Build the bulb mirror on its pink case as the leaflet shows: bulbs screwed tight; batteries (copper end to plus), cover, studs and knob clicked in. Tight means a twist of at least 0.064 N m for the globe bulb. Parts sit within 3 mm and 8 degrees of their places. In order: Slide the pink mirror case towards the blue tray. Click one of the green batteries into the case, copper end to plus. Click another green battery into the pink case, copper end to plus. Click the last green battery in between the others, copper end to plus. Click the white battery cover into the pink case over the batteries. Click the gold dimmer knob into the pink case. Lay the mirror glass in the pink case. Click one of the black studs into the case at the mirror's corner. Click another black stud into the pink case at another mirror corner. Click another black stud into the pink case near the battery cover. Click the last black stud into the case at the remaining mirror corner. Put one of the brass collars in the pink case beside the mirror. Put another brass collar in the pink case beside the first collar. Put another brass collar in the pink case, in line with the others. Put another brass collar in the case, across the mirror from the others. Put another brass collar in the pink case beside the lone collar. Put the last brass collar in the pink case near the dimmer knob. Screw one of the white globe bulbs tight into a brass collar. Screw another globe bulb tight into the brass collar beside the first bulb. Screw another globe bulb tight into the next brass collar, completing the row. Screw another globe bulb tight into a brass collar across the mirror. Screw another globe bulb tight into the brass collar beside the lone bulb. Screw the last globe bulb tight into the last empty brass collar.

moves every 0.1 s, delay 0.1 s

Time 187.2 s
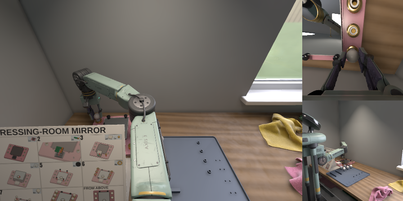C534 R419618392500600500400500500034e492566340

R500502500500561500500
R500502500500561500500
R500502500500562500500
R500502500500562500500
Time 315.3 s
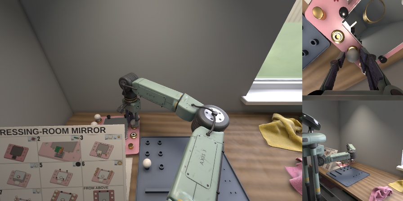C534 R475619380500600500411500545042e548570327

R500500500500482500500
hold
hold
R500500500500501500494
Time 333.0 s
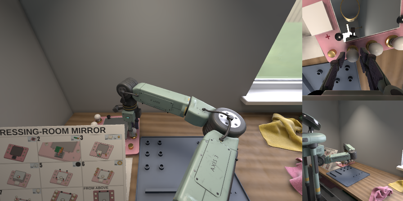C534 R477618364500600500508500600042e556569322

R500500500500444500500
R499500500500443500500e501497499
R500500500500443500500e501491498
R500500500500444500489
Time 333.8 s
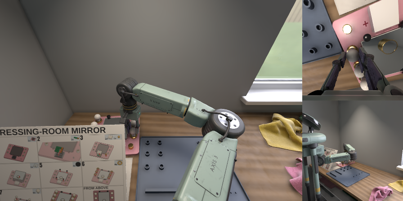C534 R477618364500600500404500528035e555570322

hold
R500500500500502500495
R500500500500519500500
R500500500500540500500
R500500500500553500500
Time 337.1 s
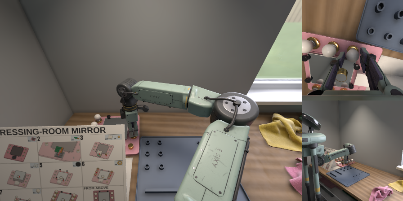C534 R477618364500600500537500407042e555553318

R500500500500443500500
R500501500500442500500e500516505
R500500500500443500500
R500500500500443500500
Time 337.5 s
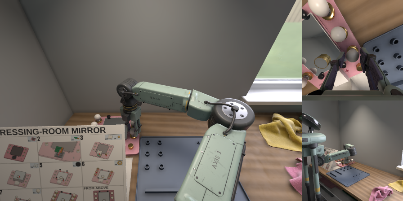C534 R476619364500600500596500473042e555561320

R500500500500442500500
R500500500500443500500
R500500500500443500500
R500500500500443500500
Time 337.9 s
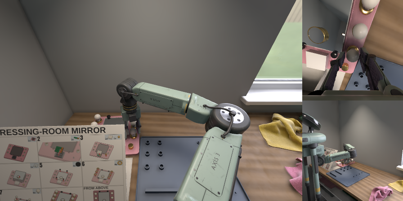C534 R476618364500600500585500553042e556565321

R500500500500443500500
R500500500500442500500e501514502
R500500500500443500500
R500501500500443500500
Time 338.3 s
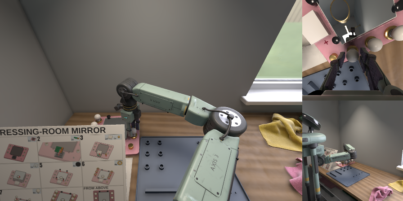C534 R477618364500600500529500596042e556568322

R500500500500444500500
R500500500500443500500
R500500500500443500500e499495500
R500500500500442500500e501491498
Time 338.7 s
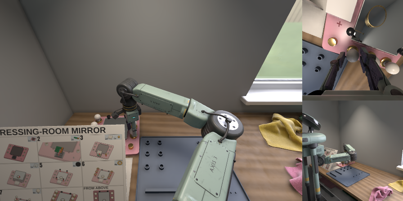C534 R477618364500600500450500587042e555572322

R500500500500444500500
R500500500500460500500
hold
R500500500500497500500
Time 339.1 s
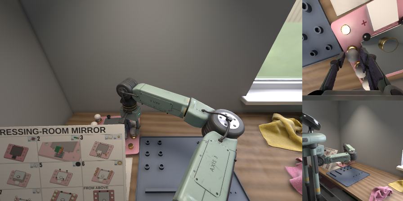C534 R477618364500600500405500530042e555570322

hold
R500501500500500500489
hold
hold
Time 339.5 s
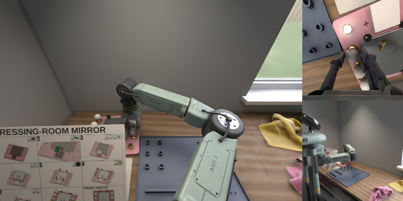C534 R477618364500600500404500528041e555570322

hold
R500500500500502500494
R500500500500519500500
R500500500500540500500
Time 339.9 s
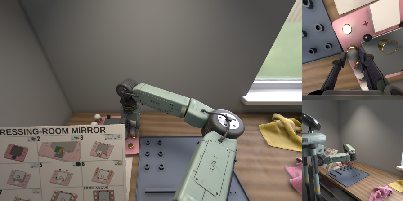C534 R477618364500600500405500531034e555570322

R500500500500554500500
R500500500500557500500
R500500500500557500500
R500500500500557500500
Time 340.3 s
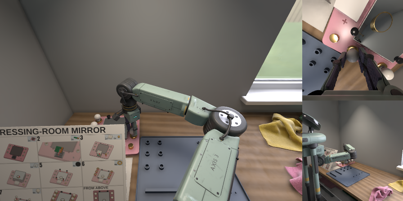C534 R477619364500600500452500588034e555567321

R500500500500557500500
R500500500500557500500
R500500500500557500500
R500500500500557500500
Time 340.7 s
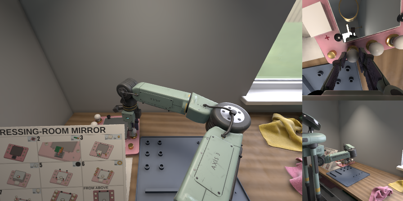C534 R477619364500600500541500591034e556561320

R500500500500557500500e499490498
R500500500500558500500
R500500500500558500500
R500500500500557500500
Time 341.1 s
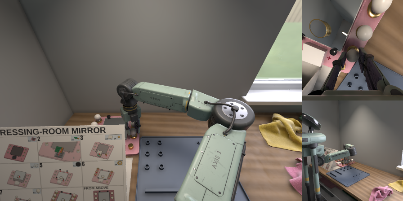C534 R477619364500600500591500542034e555558319

R500500500500558500500
R500500500500557500500
R500500500500557500500e498494499
R500500500500558500500e500503501
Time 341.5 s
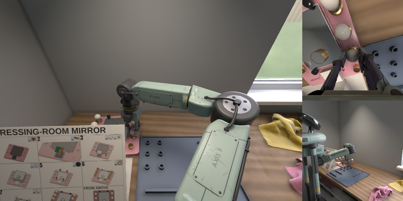C534 R476619364500600500592500461034e554552318

R500500500499557500500
R500500500499557500500e498496500
R500500500500557500500e500502501
R500500500500556500510
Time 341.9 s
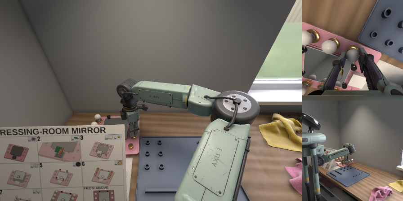C534 R477619364500600500535500406034e554551317

R500500500500540500508
R500500500500517500500
R500500500
R501500500499498500500
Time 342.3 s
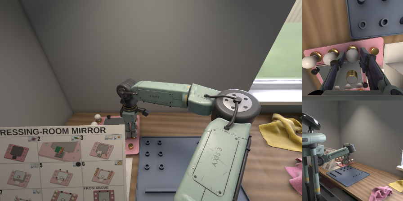C534 R476619364500600501489500401042e554550317

R500500500500480500500e501509503
R500500500500458500500
R500500500500443500500
R500500500500441500500
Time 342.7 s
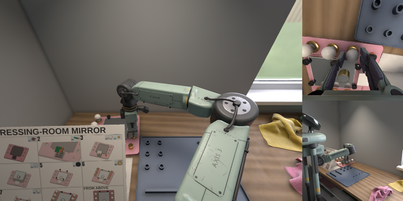C534 R477619364500600500528500404042e555553318

R500500500500440500500
R500500500500440500500
R500500500500440500500
R499500500500440500500e501516504
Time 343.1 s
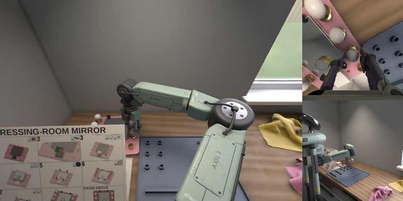C534 R477619364500600500591500459042e555558319

R500500500501440500500
R500501500501440500500
R500500500500441500500
R500500500500440500500
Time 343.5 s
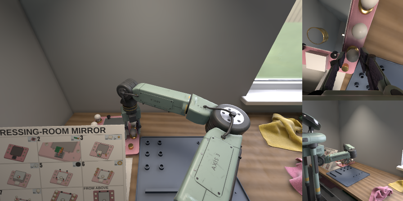C534 R476619364500600500590500543042e556564320

R500500500500440500500
R500500500500439500500
R500500500500440499500
R500501500500441500500e498511503
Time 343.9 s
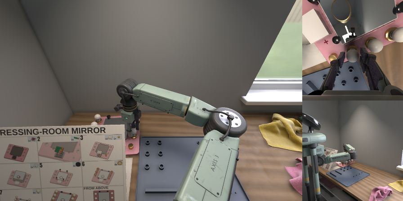C534 R477619364500600500516500599042e556569322

R500500500500440500500
R500500500500441500500
R500500500500439500500e500500500
R500500500500439500500e500493499
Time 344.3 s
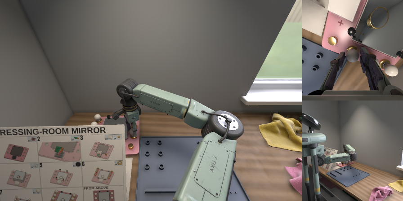C534 R476619364500600500435500576042e556572322

R500500500500441500500
R500500500500442500489
R500500500500458500500
R500500500500482500500
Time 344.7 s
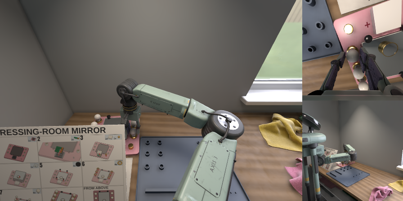C534 R477619364500600500401500515038e556571322

R500500500500496500494
R500500500500502500500
R500500500500519500500
R500500500500541500500
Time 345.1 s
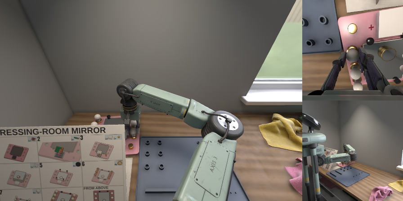C534 R477619364500600500401500510034e556572322

R500500500500554500500
R500500500500557500500
R500500500500558500500
R500500500500557500500
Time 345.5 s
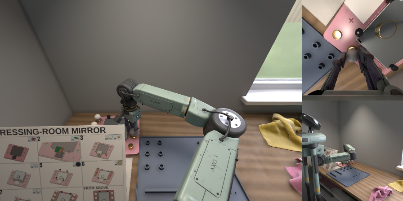C534 R477619364500600500435500576034e556569322

R500500500500557500500
R500500500500558500500
R500500500500557500500
R500500500500557500500
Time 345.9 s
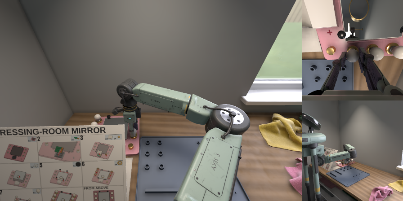C534 R477619364500600500522500598034e556563320

R500500500500557500500
R500500500500558500500
R500500500500558500500e498489498
R500500500500556500500
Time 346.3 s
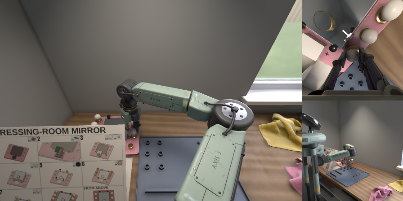C534 R477619364500600500586500551034e555558319

R500500500499557500500
R500500500500557500500
R500500500500558500500
R500500500500557500500e498489497
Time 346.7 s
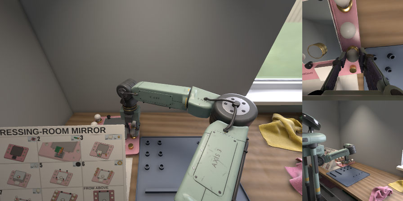C534 R476619364500600500598500481034e555554318

R500500500500557500500e500502501
R500500500500557500500
R500500500500557500500e499494498
R500500500500556500500
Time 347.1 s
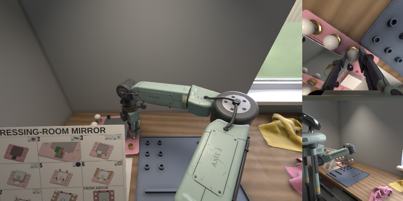C534 R476619364500600500553500415034e554551318

R500500500500539500500
R500500500500518500500
hold
hold
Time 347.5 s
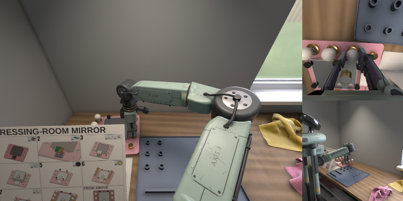C534 R476619364500600500512500401034e553548317

R500500500500501500510
hold
hold
hold
hold
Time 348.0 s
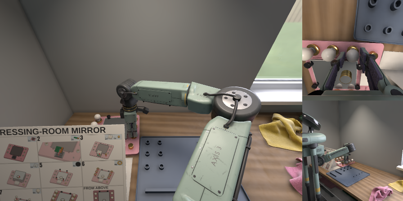C534 R476619364500600500511500401044e553548317

hold
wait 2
R500489500e503504500
R500478500e504507501
R501469499500498500500e503500498
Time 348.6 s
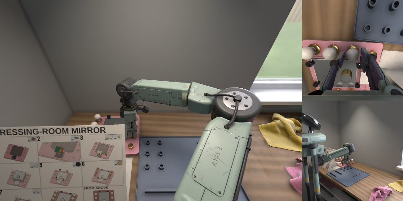C534 R476616364500600500511500401044e553548317

R503466496500496500500e502491494
R510459486500493500500e508486485
R519456475499490500540e519498482
R529465463499488500540e529507475
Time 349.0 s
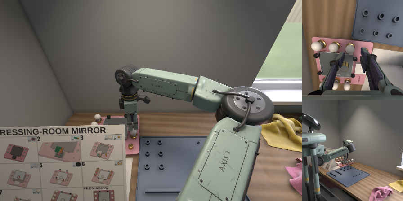C534 R479601360500600501518501402044e556546314

R536478454500488500540e536508465
R540491448500489499540e539510457
R540497446499490499540
R539501447498490500540
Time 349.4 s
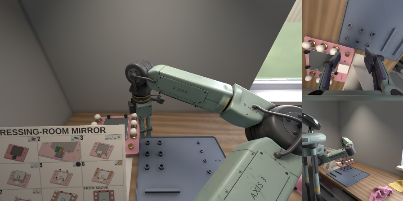C534 R494592341500600502534502406071e570549300

R540501447498491500540e531505438
R541501446499491500535e526500427
R540500447499490499500e520501423
R539501447499489499500e514504417
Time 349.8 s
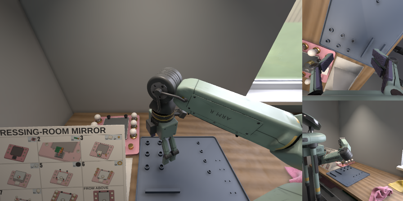C534 R513592316500600501548501412111e585553266

R538501449498489500500e504500411
R532501456498492500500e497501420
R524500466499495500500e491500436
R514501481e492499463
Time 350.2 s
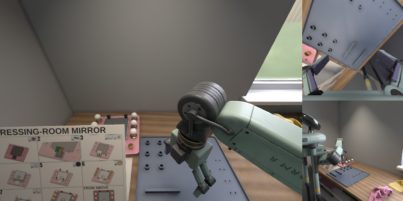C534 R526592299499600501558501419120e585554234

hold
hold
R500500500
hold
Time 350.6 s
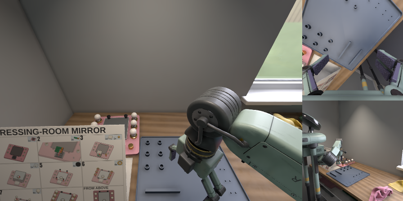C534 R527593297500600500558501419120e584554230

hold
hold
hold
hold
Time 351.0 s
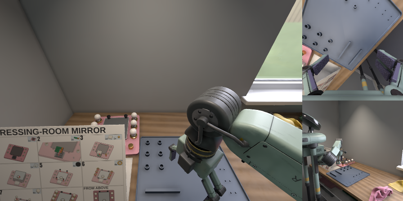C534 R527593297500600500558501419120e584554230

hold
hold
hold
hold
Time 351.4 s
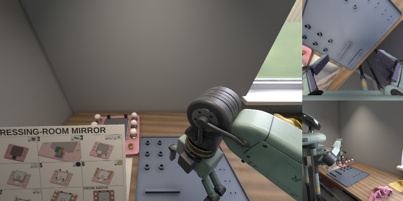C534 R527593297500600500558501419120e584554230

done
